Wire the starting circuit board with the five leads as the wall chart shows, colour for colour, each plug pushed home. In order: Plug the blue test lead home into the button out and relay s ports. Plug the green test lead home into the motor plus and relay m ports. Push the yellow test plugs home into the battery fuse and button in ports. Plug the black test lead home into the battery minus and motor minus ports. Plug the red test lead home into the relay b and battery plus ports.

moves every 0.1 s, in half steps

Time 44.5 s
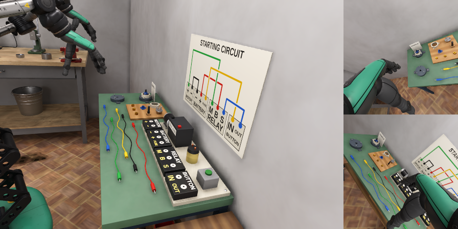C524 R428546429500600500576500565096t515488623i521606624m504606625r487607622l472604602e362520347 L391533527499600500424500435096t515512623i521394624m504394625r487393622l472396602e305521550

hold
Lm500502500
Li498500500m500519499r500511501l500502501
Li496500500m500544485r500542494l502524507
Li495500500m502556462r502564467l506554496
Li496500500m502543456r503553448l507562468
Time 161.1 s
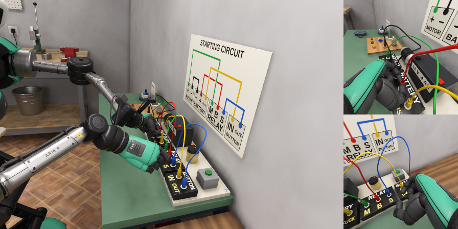C524 R497594379529573561591500458008t518530606i518564608m506543574r490540566l479539560e414567288 L496605435565574515520503402002t518467607i520446609m506455562r489457556l478458551e413554461

Lt500492495i501512492
L500510500t500490494i503513491
L500516500t500489493i503515490
L500518500t500487492i504516489
Lt500490495i503511493
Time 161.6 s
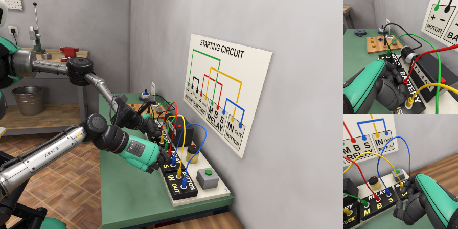C524 R497594379529573561591500458008t518530606i518564608m506543574r490540566l479539560e414567288 L496607435565574515520502402001t519467607i519447607m506455562r489457556l478458551e413555461

Lt500497498i500502499
L501494502t500507503i498488503m500500502r500501502l500501501
L498488501t499510502i497484503m500501507r500502506l501502505
L499486498t499507501i498487502m500501505r500502504l500502504
L504486498497500499500t499502500i499492501m500501508r501502504l501502506
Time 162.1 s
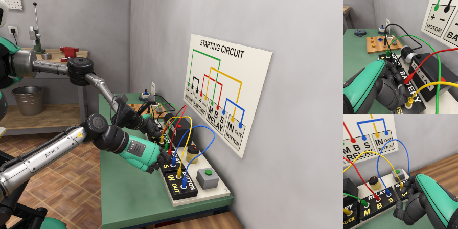C524 R497594379529573561591500458008t518530606i518564608m506543574r490540566l479539560e414567288 L496606434565574515520503402009t518471607i518439607m506456568r490459560l478460554e413555461

L507488497495500498500i499495501r500501505
L506492498495500498500i500496500m500500505l501500504
Lr500499503l500500502
Lm500500502r500500502
Li500499501l500500501
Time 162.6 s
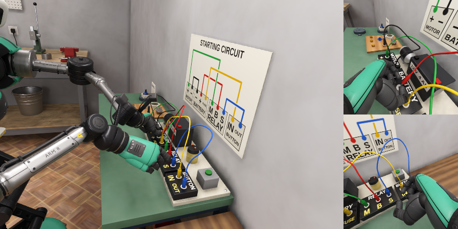C524 R497594379529573561591500458008t518530606i518564608m506543574r490540566l479539560e414567288 L497604434566574513520500402010t517470607i518434607m506456574r490460565l478461559e413554461

Li500500501
L501496502t500495500i500504501
L502490504i500505500
L502486504t500496500i500506500
Li501506500
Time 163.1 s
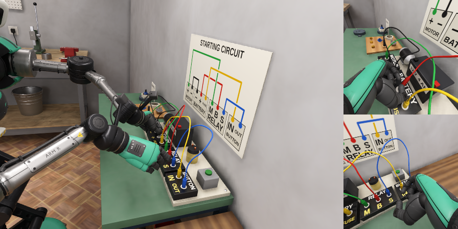C524 R497594379529573561591500458008t518530606i518564608m506543574r490540566l479539560e414567288 L498603435566574513520500402003t517466607i518439608m506457574r490460566l478461560e413553462

Li501505500
Lt500499500i501506500
Lt500498500i501506500
L500502500t500497500i500506500
Lt500497500i500504499
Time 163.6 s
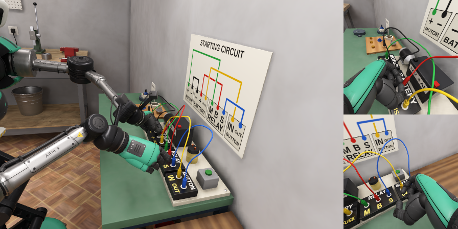C524 R497594379529573561591500458008t518530606i518564608m506543574r490540566l479539560e414567288 L498603434566574513520500402000t517463607i519448609m506457574r490460566l478461560e413553462

L498506501t500497500i500502499
L497510499t500496499
L500516500t500495500
L500520500t500500499
L500524500t501498498i501503498m500500498r500500499l501500499
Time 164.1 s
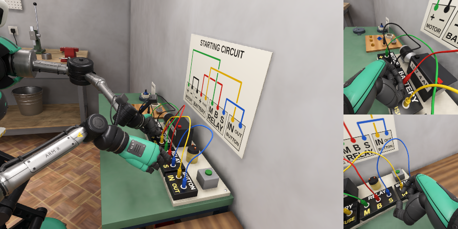C524 R497594379529573561591500458008t518530606i518564608m506543574r490540566l479539560e414567288 L497607434566574513520499402000t517461607i519448608m507457574r490460566l478461560e413555461

L500520500m500500497r500500497l501500497
L501510502m500500497
Lt500498499m500500497r500500497
Li500502499m500500497r500499498l500499498
Lr500499498
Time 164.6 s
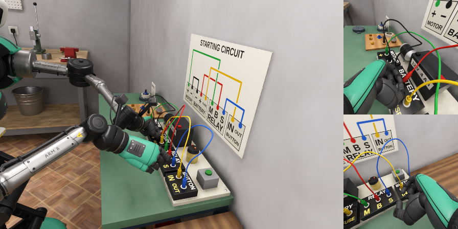C524 R497594379529573561591500458008t518530606i518564608m506543574r490540566l479539560e414567288 L498608434566574513520500402000t518461606i520450607m507456569r490460562l479460556e413556461

Lt500499499i500501499
L500502500t500502500i499496500m500500502r500500501l500501501
Lt500508501i499489501m500501503r500501503l500501503
Lt500509502i498487501m500500505r500500505l500501504
Li498487501m500500502r500500502l500500502
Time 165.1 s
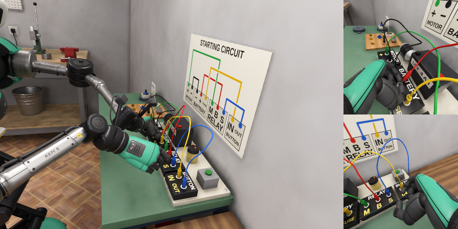C524 R497594379529573562591500458008t518530606i518564608m506543574r490540566l479539560e414567288 L497609434566574513520500402002t517467607i519442607m507457573r490460565l478461559e413556460

Lt500505501i498489501m500500502r500500502l500500501
Lt501504500i499491501
Lt501503499i499492501
Lt501502499i499492501
L504498509
L504496509
Li499494502
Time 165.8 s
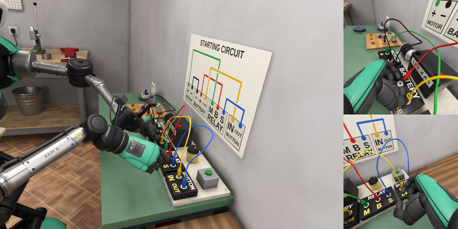C524 R497594378529573562591500458008t518530606i518564608m506543574r490540566l479539560e414567288 L497609433566574514520500402010t517471606i518435607m507457574r490460566l478461559e413556460

L505490511t501500500
L503476512
L503470512i499495502
L504480509i499496502
Lt500499501
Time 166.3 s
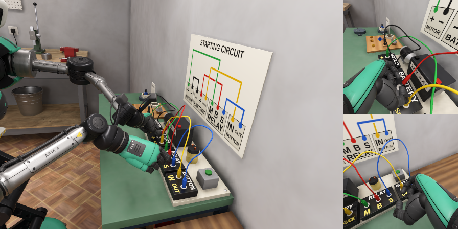C524 R497594379529573562591500458008t518530606i518564608m506543574r490540566l479539560e414567288 L497605434566574513520500402011t518471606i517433608m507457574r490460566l478461559e413554461

Li500498501
Li500499501
L502496506t500496500i501505500
L502488506i501505500
L502484506i501506499
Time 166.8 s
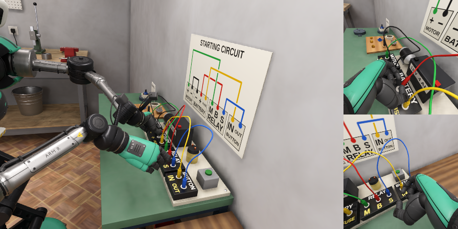C524 R497594379529573561591500458008t518530606i518564608m506543574r490540566l479539560e414567288 L498603435566574513520500402005t518468607i518438609m507457574r490460566l478461559e413554461

Li501506499
Lt500499500i501506500
Lt499498500i500505500
Lt499497500i500505500
L500502500t500497500i501505500
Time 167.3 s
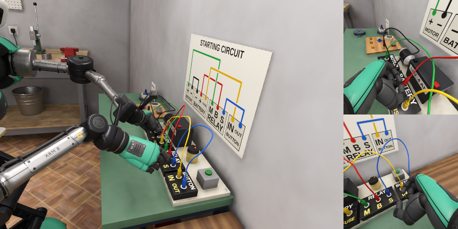C524 R497594379529573561591500458008t518530606i518564608m506543574r490540566l479539560e414567288 L498602435566574513520500402000t517465607i519445608m507457574r490460566l478461559e413553462

Lt500497499i501505499
L500506500t500497500
L500510500t500497500i500501500
L500516500t500496500
L500520500t500495500
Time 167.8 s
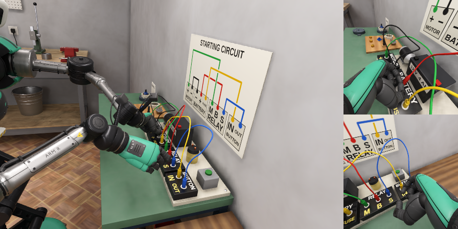C524 R497594379529573561591500458008t518530606i518564608m506543574r490540566l479539560e414567288 L498605435566574513520500402000t517461607i519448608m507457574r490460566l478461559e413554461

L500528500t500499499i500502499
L500526500t500498498i500503498m500499498r500499498l501500499
L500514500t501497497i501505497m500500497r500500497l501499498
Lt501493496i501507496m500500497r500500497l501500497
Lt502492496i502508495m500500497r500500497l501500497
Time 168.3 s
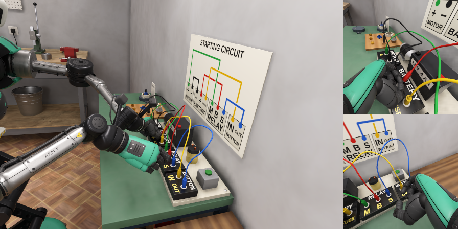C524 R497594379529573561591500458008t518530606i518564608m506543574r490540566l479539560e414567288 L498609434566574513520500402000t517460606i519450607m507457571r490460563l479461557e413556460

L502502504t501493497i501505497m500500497r500500497l500500498
Lt501496498i501503498l500500498
Lt500500499i500498499m499500500r499500500l501500500
Lt500506500i499490500m499500502r500500502l500500502
Lt500510500i498485500m500500505r500499504
Lt500510501i498485501m500500505
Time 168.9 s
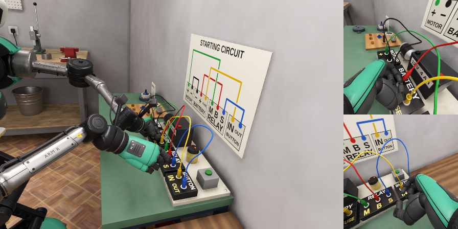C524 R497594378529573562591500458008t518530606i518564608m506543574r490540566l479539560e414567288 L497609434566574514520500402001t517466605i519443606m506457572r490460564l479460557e413556460

Li498486502m500500502r500500502l500500502
Lt501505501i498489502m500500501r500500502
Li498490502l500500502
Lt502502500r500500502
L506498513i499492502
Lt502501501
L506496513
L506494513i499493502
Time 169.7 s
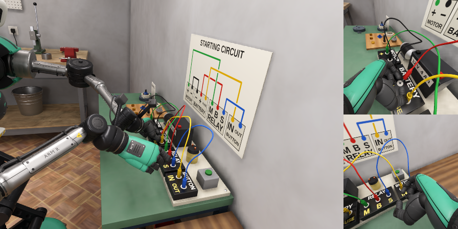C524 R497594378529573562591500458008t518530606i518564608m506543574r490540566l479539560e414567288 L497609433566574513520500402010t517471606i518436607m506457574r490460567l478460559e413556460

L504480514
L504466514t502500500r499500500
L504470514t502500500i499494502r500500499
L505486511i499495502
Lt500499500i500497501
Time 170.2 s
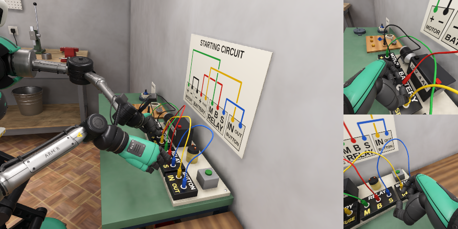C524 R497594379529573562591500458008t518530606i518564608m506543574r490540566l479539560e414567288 L497605434566574513520500402011t519471607i517433608m506457574r490460567l478460559e413554461

Lt499499500i500498501
L502498510i500499501
R499500509498498501500 L499498513500500500500i500500501 B501500498
R496500517 L494498522500498500500 B502499495
R496500526500496500500 L489500531500496500500i500499500 B503498491
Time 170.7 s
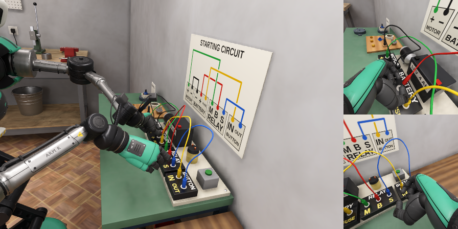C524 R497594379529574561591500458008t518530606i518564608m506543574r490540566l479539560e415567289 L497604434566574513520500402009t518470607i517436609m506457574r490460566l478460559e414554462

R493500534500494500500 L483500538500496500500 B504497487
R491500539500494500500e517502519 L480500544500494500500 B505497483
R487500547500492500500e518502523 L476500550500494500500 B506496481
R487500551500492500500e519506524 L472500556500492500500 B507496479
R486500554500492500500e521508528 L471500558498492501500 B507495478
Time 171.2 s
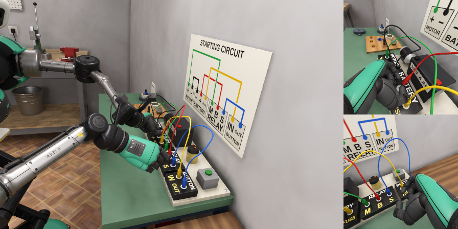C524 R497594379529574561591500458008t518530606i518564608m506543574r490540566l479539560e416569288 L497604434566574513520500402009t518470607i518436608m506457574r490460566l478460559e418553466

R487500556500490500500 L469500559499490503500 B507495477
R487498556500490500500 L469500559500490500500 B507495478
R487500551500492500500 L470500556500492500500 B507496478
R488500549500492500500 L473498553500492500500i500499500 B507496480
R488498544500492500500 L477500547500492500500 B506497482
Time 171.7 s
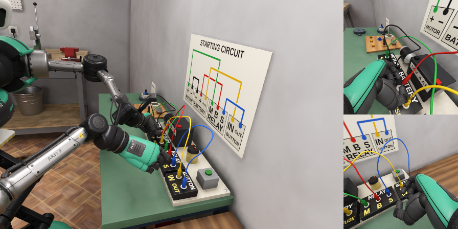C524 R497594379529574561591500458008t518530606i518564608m506543574r490540566l479539560e417571288 L497604434566574513520500402009t518470607i518436608m506457574r490460566l478460559e425552470

R490498537500494500500 L480500539500494500500 B505497485
R492500527500496500500 L486500532500496500500 B504498488
R495500519 L490498522 B502498492
R499500509 L497498512
L499498507498500501500
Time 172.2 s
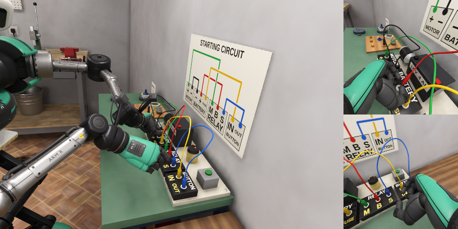C524 R497594379529574561591500458008t518530606i518564608m506543574r490540566l479539560e418572287 L498604434566574513520500402009t518470607i518436608m506457574r490460566l478460559e427552472

R498498501
hold
hold
L500498500498498505500
L503496501497494512500i500498501e506486489
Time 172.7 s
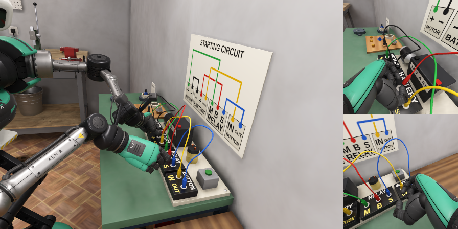C524 R497594379529574561591500458008t518530606i518564608m506543574r490540566l479539560e418572288 L497604435566574513520499402008t518470607i518436607m506457574r490460566l478460559e427552472

L503490503494490522500e509474481
L505486502493486529500i500499501e510468474
L508488503490484533500e511468469
L511490506488484533500e513474464
L512492508487484532500e512476462
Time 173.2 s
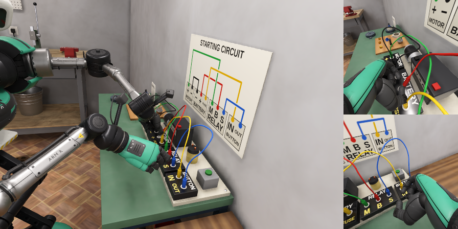C524 R497594379529574561591500457008t518530606i518564608m506543574r490540566l479539560e418572288 L498603435543589514532500405009t516470607i518435608m506457574r490460566l478460559e430545465

L515496509487484532500i500501500e510482459
L515500509487484532500e512488451
L513504505485484530500t503501500e511496450
L508504503489488524500i500500499e508500457
L505504502492492517500
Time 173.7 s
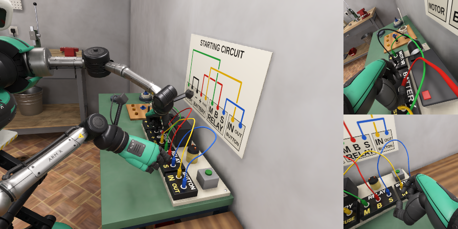C524 R497594379529574561591500457008t518530606i518564608m506543574r490540566l479539560e418572288 L500603437518598509544500410009t518470607i517436608m506457574r490460566l478460559e433543453

hold
hold
hold
L506506504t499500499
L509510507
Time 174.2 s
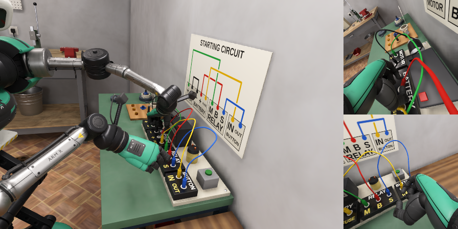C524 R497594379529574561591500458008t518530606i518564608m506543574r490540566l479539560e418572287 L500604437513599507546500411009t518470606i518436607m506457574r490460566l478460559e433544451

L510510509
L508510508
hold
Lt500500501
hold
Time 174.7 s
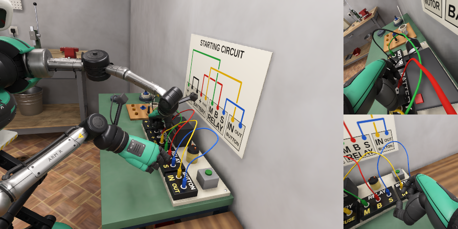C524 R497594379529574561591500458008t518530606i518564608m506543574r490540566l479539560e418572287 L501606438512599507546501411009t518470606i518436607m506457574r490460566l478460559e433545450

Lt500496501i501505501
Lt500495500
hold
Li501506500
Li501506499
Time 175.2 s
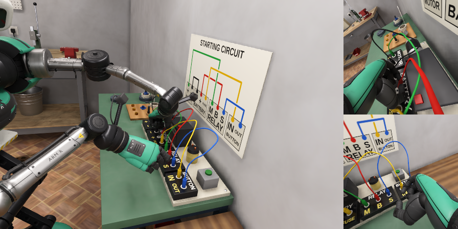C524 R497594379529574561591500458008t518530606i518564608m506543574r490540566l479539560e418572288 L502606438512599507546501411002t518466607i519442609m506457574r490460566l478460559e433545450

Lt500503500i500502499
Lt500498498i500504497m500500499r500500499l501500499
Lt501493497i501507496m500500497r500500497l501500497
Lt501491496i502508496
Lm500500497r500500497
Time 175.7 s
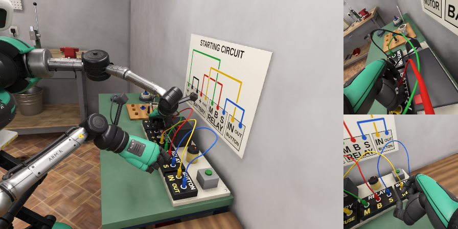C524 R497594379529574561591500458008t518530606i518564608m506543574r490540566l479539560e418572288 L502606438512599507546500411001t518466606i519443608m506457571r490460564l479460557e433545450

Li501508496m500500497r500500497l500500498
Lm500500497r500500497l500500498
Lm500500497r500500497l500500498
Li501509495m500500497r500500497l501499498
L500500500
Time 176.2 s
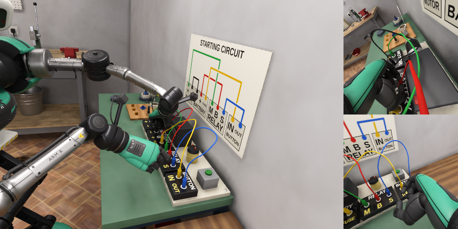C524 R497594379529574561591500458008t518530606i518564608m506543574r490540566l479539560e418572287 L502606438512599507546500411001t517466606i518443608m507457567r490460559l479460554e433545450

Lt501492496m500500497r500499497l500499498
Lt501490495i502511494
L500498500t502485492i503515491m500499498l500499498
L497494499501502497500i503516490r499499499l500499499
L495488498506506489500t502484492m500499499l500499499
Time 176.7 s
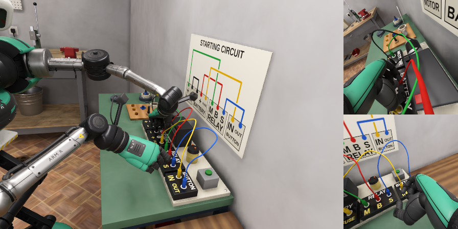C524 R497594379529574561591500458008t518530606i518564608m506543574r490540566l479539560e418572287 L502605438514599508545500411001t517465606i519444609m507456564r490459557l479458551e433544450

L492484497510510478500m500499499r499499499
L487484495513514470500
L483484492514516466500
L482486488515516463500t503487493i502515490r500498499
L479490487515516463500t503485492i502516489e487472530
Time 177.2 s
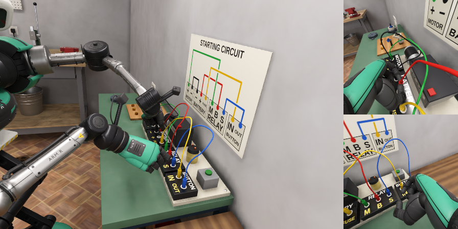C524 R497594379529574561591500458008t518530606i518564608m506543574r490540566l479539560e418572287 L499601436543589515533500406001t516465606i519444609m507455563r490457556l478458551e430538462

L480494489513516464500t503487493i502515490e488480527
L478496490513516464500t503488494i502513491e490486522
L479500492511514465500t503490495i502512492
L482502493508512468500t503493497i501509495
L487504495506506478500t502493497
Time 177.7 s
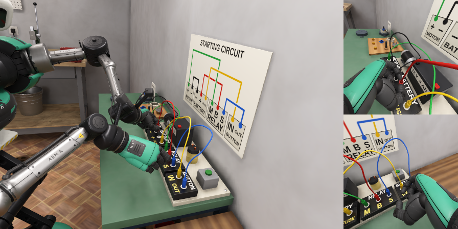C524 R497594379529574561591500458008t518530606i518564608m506543574r490540566l479539560e418572287 L495600434570570515521500402000t516465606i521444609m507455563r490457556l478458551e428535467

L490504498503502488500
hold
hold
hold
L508502503502500504500
